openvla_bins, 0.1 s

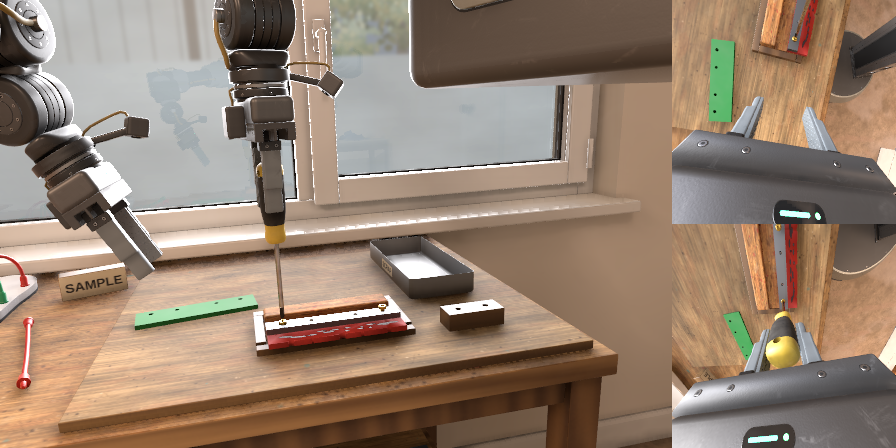R -82 -30 595, 5 97 23, 37 19 -91, 33. L -230 42 585, 52 81 29, 20 21 -96, 56. Camera 1048, -5 -97 -23

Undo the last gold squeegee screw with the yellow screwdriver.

128 128 129 129 158 135 3 128 128 128 128 128 128 129
